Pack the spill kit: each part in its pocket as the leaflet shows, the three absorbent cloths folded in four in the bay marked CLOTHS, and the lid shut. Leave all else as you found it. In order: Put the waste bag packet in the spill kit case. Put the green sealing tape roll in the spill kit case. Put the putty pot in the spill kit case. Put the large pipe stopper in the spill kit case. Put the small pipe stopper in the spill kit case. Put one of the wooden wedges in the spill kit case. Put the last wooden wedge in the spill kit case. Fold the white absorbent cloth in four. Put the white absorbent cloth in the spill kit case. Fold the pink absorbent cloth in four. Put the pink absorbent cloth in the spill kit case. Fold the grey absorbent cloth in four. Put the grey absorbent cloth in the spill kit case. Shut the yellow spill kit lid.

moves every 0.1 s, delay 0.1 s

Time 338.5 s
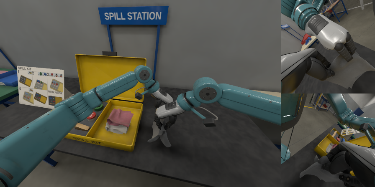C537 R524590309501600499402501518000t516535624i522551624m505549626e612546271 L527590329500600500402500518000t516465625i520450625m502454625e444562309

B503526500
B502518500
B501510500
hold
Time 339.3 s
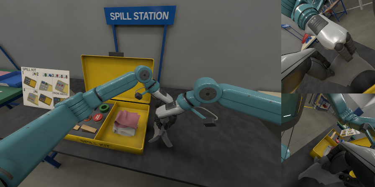C537 R524590309501600499402501518000t516535624i522551624m505549626e609546272 L527590329500600500402500518000t516465625i520450625m502454625e441562310

hold
hold
hold
hold
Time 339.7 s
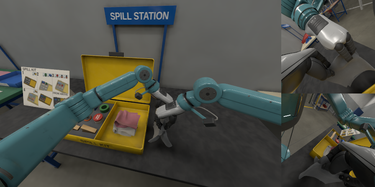C537 R524590309501600499402501518000t516535624i522551624m505549626e610546272 L527590329500600500402500518000t516465625i520450625m503454625e441562310

hold
hold
hold
hold
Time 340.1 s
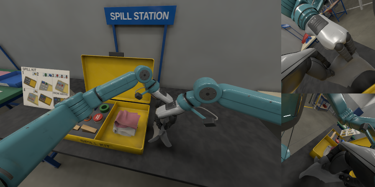C537 R524590309501600499402501518000t516535624i522551624m505549626e610546272 L527590329500600500402500518000t516465625i520450625m502454625e441562310

hold
hold
hold
hold
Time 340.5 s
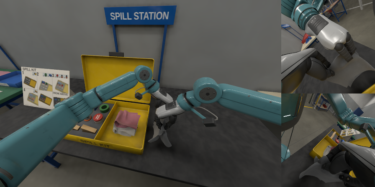C537 R524590309501600499402501518000t516535624i522551624m505549626e610546272 L527590329500600500402500518000t516465625i520450625m502454625e441562310

hold
hold
hold
hold
hold
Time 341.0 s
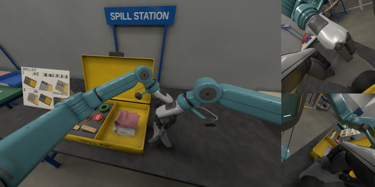C537 R524590309501600499402501518000t516535624i522551624m505549626e610546272 L527590329500600500402500518000t516465625i520450625m502454625e441562310

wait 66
R500502500 L500502500
R499505500 L499505500
R498509500 L497509500
R496513500 L496512500
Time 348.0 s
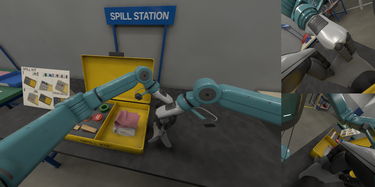C537 R524591309501600499402501518000t516535624i522551624m505549626e609547272 L527591329500600500402500518000t516465625i520450625m502454625e441562310

R494515500501500500500 L494514500
R491516500 L491515500
R487514501 L487514501
R484511502 L484511502
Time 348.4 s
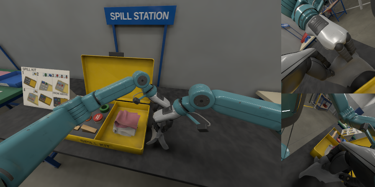C537 R521597309500600500402501518000t516535624i522551624m505549626e608550273 L524596329500600500402500518000t516465625i520450625m503454625e438566309

R482507503 L482506503
R481504503 L482503503
R480503503 L481503502
R481503503 L481503502
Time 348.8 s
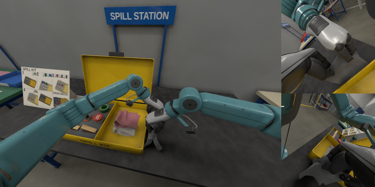C537 R514600310501600500402501518000t516535624i522551624m505549626e602552278 L517600330500600500402500518000t516465625i520450625m503454625e432568307

R481503503 L481502503
R481502503e485498509 L481501503
R480502503 L481502503
R480502503 L481502503
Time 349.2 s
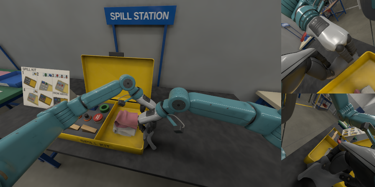C537 R505601312501600499402501518000t516535624i522551624m505549626e595553282 L509601331500600500402500518000t516465625i520450625m503454625e425569306

R480503502 L481501503
R481502503 L481501503
R480502503501500501500 L481501503
R480502503 L480501503
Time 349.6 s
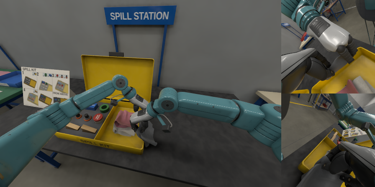C537 R497602313501600500402501518000t516535624i522551624m505549626e588553285 L501601333500600500402500518000t516465625i520450625m503454625e419569304

R481502503 L480501503
R481502503 L481501503
R480502503 L481502503
R480502503 L481502503e485496495
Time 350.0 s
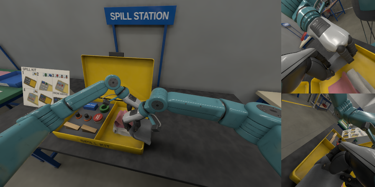C537 R489603314500600500402500518000t516535624i522551624m505549626e580554288 L492602334500600500402500518000t516465625i520450625m503454625e413569302

R481503503e481498505 L481502503
R481505503 L481503503
R482506503 L482505503
R483509503 L482507502
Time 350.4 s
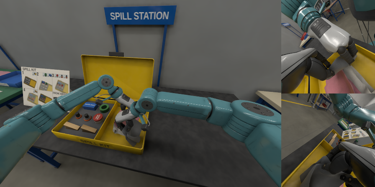C537 R480604316500600500402500518000t516535624i522551624m505549626e572554290 L484603335500600500402500518000t516465625i520450625m503454625e407568299

R484511503 L483508503
R484512503 L484510503
R485513503 L485512503
R486514503 L485512502
